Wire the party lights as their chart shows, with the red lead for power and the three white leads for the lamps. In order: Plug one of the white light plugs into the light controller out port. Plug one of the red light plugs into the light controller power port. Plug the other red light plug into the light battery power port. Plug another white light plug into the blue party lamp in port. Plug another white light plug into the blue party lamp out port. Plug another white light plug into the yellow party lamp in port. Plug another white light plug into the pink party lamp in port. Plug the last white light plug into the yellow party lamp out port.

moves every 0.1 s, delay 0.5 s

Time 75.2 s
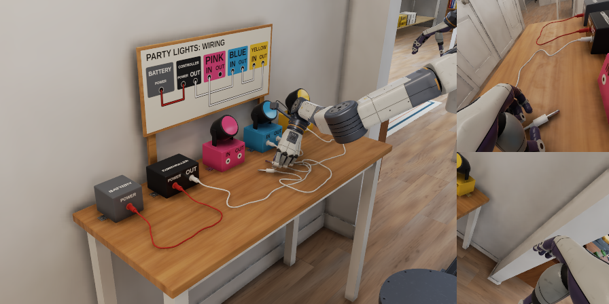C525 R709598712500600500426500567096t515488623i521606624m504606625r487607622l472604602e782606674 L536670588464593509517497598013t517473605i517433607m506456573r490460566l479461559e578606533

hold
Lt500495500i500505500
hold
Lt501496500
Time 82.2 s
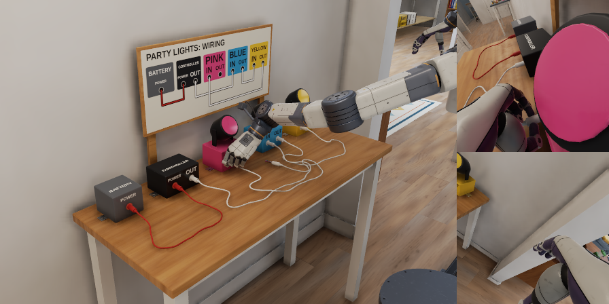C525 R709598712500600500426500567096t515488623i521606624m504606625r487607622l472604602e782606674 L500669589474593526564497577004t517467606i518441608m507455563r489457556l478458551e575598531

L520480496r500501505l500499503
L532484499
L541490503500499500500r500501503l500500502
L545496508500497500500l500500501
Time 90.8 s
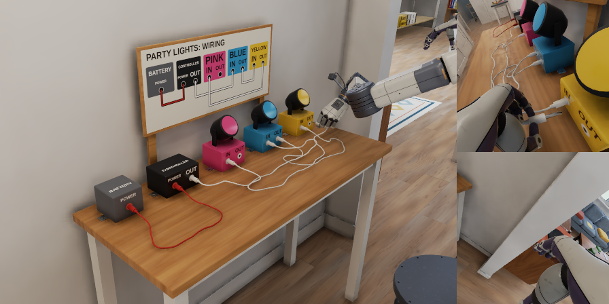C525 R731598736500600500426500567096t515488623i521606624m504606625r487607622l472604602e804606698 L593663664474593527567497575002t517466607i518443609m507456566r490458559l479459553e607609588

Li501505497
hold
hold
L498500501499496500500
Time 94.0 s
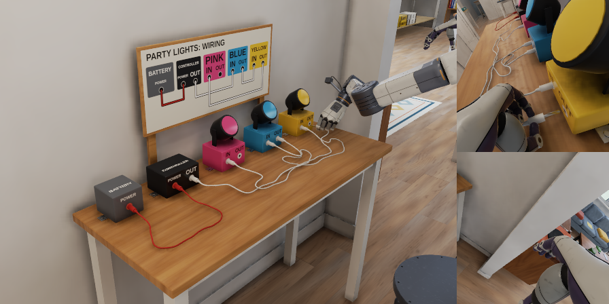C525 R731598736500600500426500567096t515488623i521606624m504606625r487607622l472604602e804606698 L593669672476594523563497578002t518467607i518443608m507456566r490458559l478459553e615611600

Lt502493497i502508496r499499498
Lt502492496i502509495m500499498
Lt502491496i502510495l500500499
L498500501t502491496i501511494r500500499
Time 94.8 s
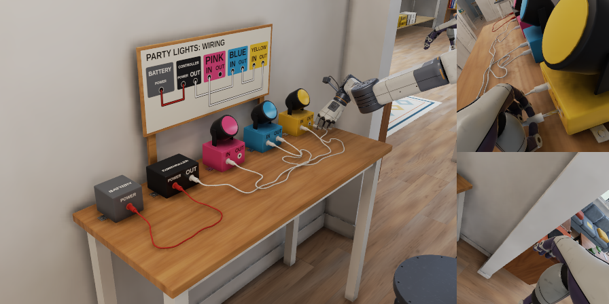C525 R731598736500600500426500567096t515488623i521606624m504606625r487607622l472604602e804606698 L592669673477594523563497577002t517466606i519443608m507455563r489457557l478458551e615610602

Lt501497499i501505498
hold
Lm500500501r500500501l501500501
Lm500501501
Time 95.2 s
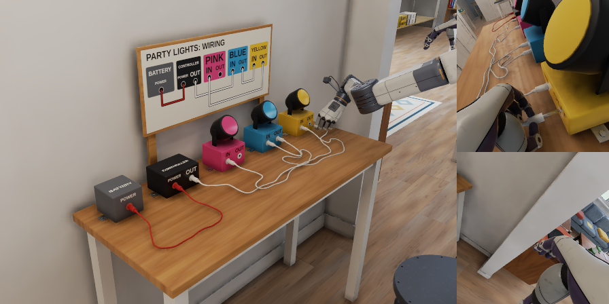C525 R731598736500600500426500567096t515488623i521606624m504606625r487607622l472604602e804606698 L593669672477594523563497577002t517466606i518443608m507455563r490457556l478458551e615610600

L500500500500501500500
L501499500501503502500m500501501r500500501l500500501
L501499501503505504500m500500501
L499499503504504504500
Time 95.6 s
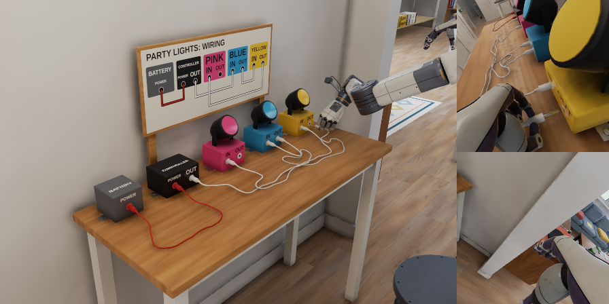C525 R731598736500600500426500567096t515488623i521606624m504606625r487607622l472604602e804606698 L593669672477594523563497577002t518467607i518443608m507455563r490457556l478458551e614610600

L496500505503503503500
L495500505
L495500505
L497499504
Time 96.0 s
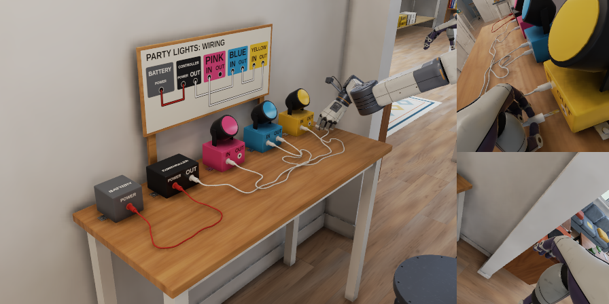C525 R731598736500600500426500567096t515488623i521606624m504606625r487607622l472604602e804606698 L594669672475593526566497575002t518467607i518443608m507456564r490457558l478459552e614611598

hold
hold
hold
L497500502500499500500t501495497m500500501r500501501l501501501
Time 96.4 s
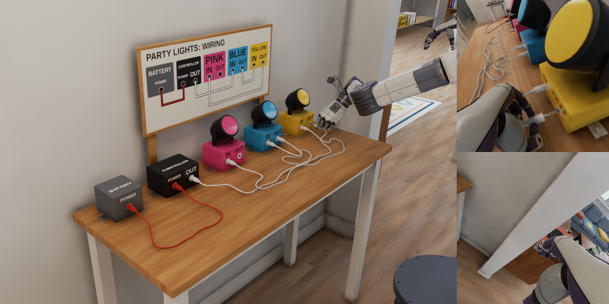C525 R731598736500600500426500567096t515488623i521606624m504606625r487607622l472604602e804606698 L592669674473592529568497573002t518467607i518443608m507456565r490457558l478458552e614611598

L495501504500498500500t501493496i502508495r500501500
L494500506500498500500t501491496i502510495m500500499r500500499l500500499
L493500506500498500500r500499498
L492499508501498500500t502490495i501511494
L491500509501498500500t503488494i502513492m500499499
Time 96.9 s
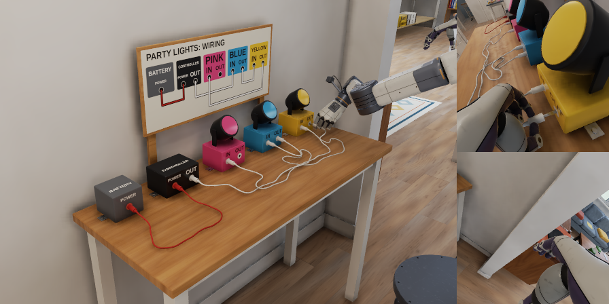C525 R731598736500600500426500567096t515488623i521606624m504606625r487607622l472604602e804606698 L591669674473592529568497573002t518467607i518443608m507456565r490457558l478459552e614610599

L491501508500498500500t503486493i503514491
L490500508t504485492i503516490r500500499
L488500510500499501500t505483491i503518489m500500499
L488500511t505482490i503518488l500499499
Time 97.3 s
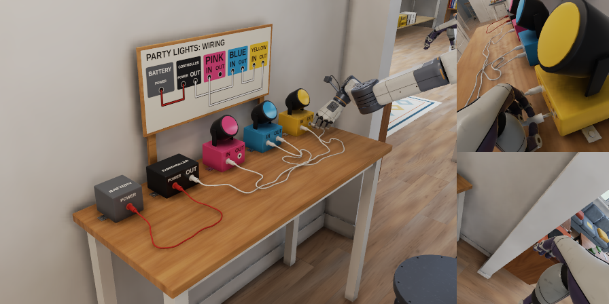C525 R731598736500600500426500567096t515488623i521606624m504606625r487607622l472604602e804606698 L589669676473592528566497575001t516466606i519443608m507456564r490457557l478459552e615610602

L491500507500499500500
L495500503501500500500
L498500500501503500500e494497495
L502500496500506500500
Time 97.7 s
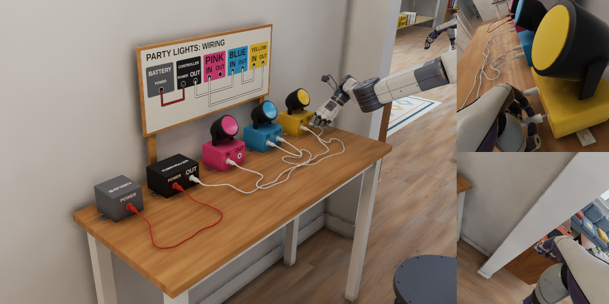C525 R732598735500600500426500567096t515488623i521606624m504606625r487607622l472604602e804606698 L588669677472592527564497576001t515465606i519443608m507455563r490457557l478459552e617609604

L503500496500505500500
hold
hold
L500500500t502486492i503514491
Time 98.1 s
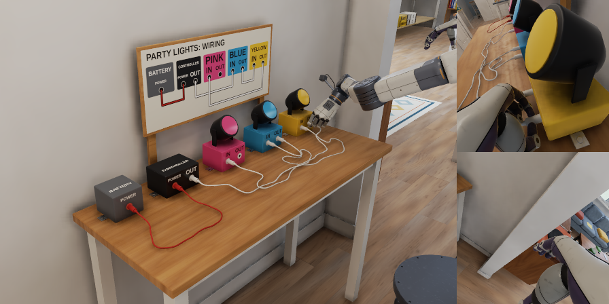C525 R732598736500600500426500567096t515488623i521606624m504606625r487607622l472604602e804606698 L586669679471592527564497577001t515465606i519443608m507455563r490457556l478458551e617609606

L498500501t501495498i501505498
L498500501t500501500i500499500
Lt500504501i500497500
Lt501506501i500495499
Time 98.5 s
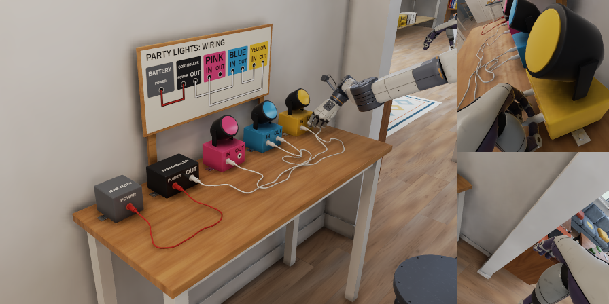C525 R731598736500600500426500567096t515488623i521606624m504606625r487607622l472604602e804606698 L587669679473592530568497573001t517466606i519444608m507455563r490457556l478458551e615608603

L498500500t500511500i499486499m500501505r500500503l501502503
L501493499i498489499m500502507r500501504l501503505
L504484496500501500500t500503499m500501508r500502507l500501503
L512477488501504501500i499499500m499500506r500501504l501501505
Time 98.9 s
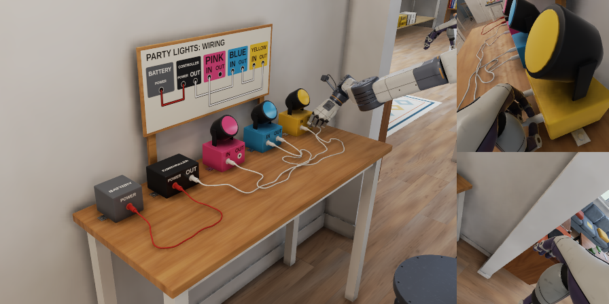C525 R731598736500600500426500567096t515488623i521606624m504606625r487607622l472604602e804606698 L587669679473592529568497573002t516466606i519443609m507455563r490457556l478458551e615608603

L521474480502508502500i500501500m499500504r500499503
L528474473503510502500m500500503r500500502l501501504e480497465
L530476470503511502500r500500502e482496465
L531477470503512503500e485496467
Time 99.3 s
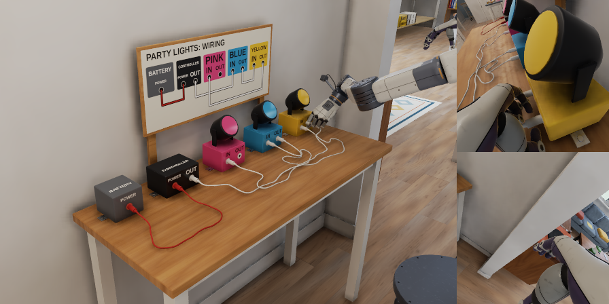C525 R731598736500600500426500567096t515488623i521606624m504606625r487607622l472604602e804606698 L586668679473592529568497573018t516477607i518431608m507456567r490458558l478460553e615608603

L529479472503511503500r500501501l500500501e488496471
L523484478503509502500r500501501
L515489485502506501500
L508495493r500500501
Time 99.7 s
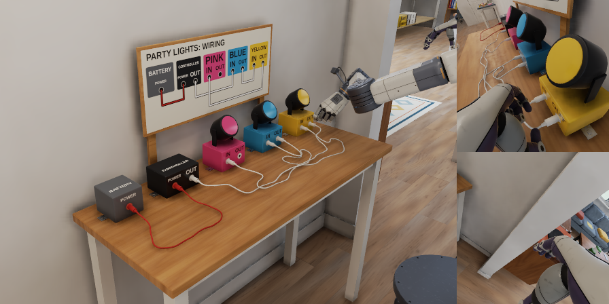C525 R731598736500600500426500567096t515488623i521606624m504606625r487607622l472604602e804606698 L596656670474590536576496565017t517476606i517430607m506457574r490459564l479461559e606606589

hold
hold
L500500500
hold
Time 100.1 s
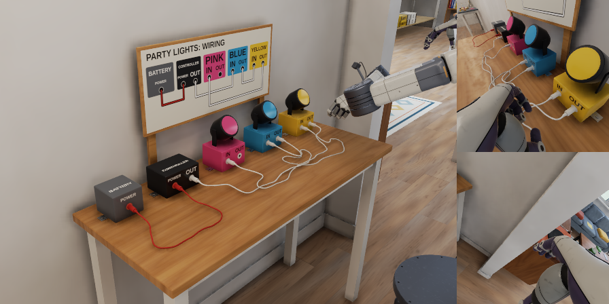C525 R731598736500600500426500567096t515488623i521606624m504606625r487607622l472604602e804606698 L605649661476587543584496554017t517476606i517431607m506456574r490459565l479461560e603605581

hold
hold
hold
hold
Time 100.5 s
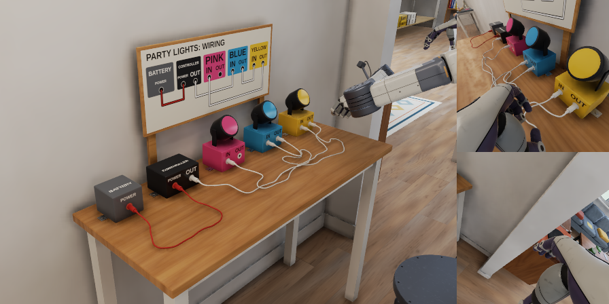C525 R731598736500600500426500567096t515488623i521606624m504606625r487607622l472604602e804606698 L607647659477587544585496552017t517476606i517431607m506456574r490459566l479461560e603605579

hold
hold
hold
hold
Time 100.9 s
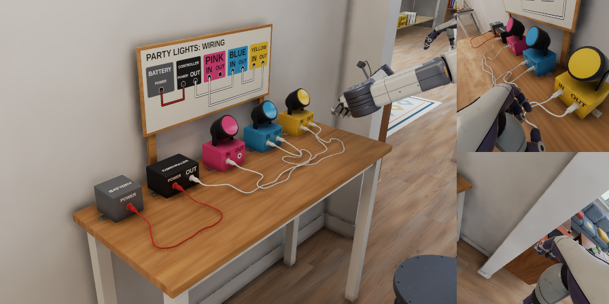C525 R731598736500600500426500567096t515488623i521606624m504606625r487607622l472604602e804606698 L608647659477587544585496552017t517476606i517431607m506456574r490459566l479461560e603605579

hold
hold
hold
hold
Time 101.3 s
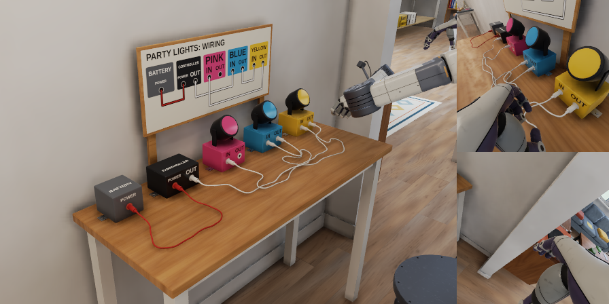C525 R731598736500600500426500567096t515488623i521606624m504606625r487607622l472604602e804606698 L608647659477587544585496552017t517476606i517431607m506456574r490459566l479461560e603605579

done
